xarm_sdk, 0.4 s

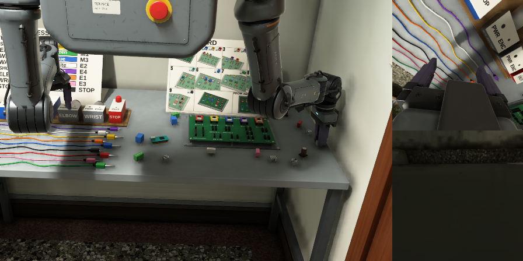R 389 -596 22, 1 -8 -100, -99 -17 0, 18. L 380 320 103, 0 0 -100, 64 -77 0, 94. Base. Camera -847 -104 696, 88 -4 -47, -1 -100 5
right.set_servo_cartesian([388.7, -595.7, 21.9, 180.0, -4.9, -80.2])
right.set_gripper_position(159)
left.set_servo_cartesian([380.1, 319.9, 102.5, 179.9, 0.1, 39.7])
left.set_gripper_position(850)
base.move(0.0, 0.0, 0.0)

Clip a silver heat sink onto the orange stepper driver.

right.set_servo_cartesian([408.1, -564.1, 63.1, 180.1, -5.0, -82.1])
right.set_gripper_position(80)
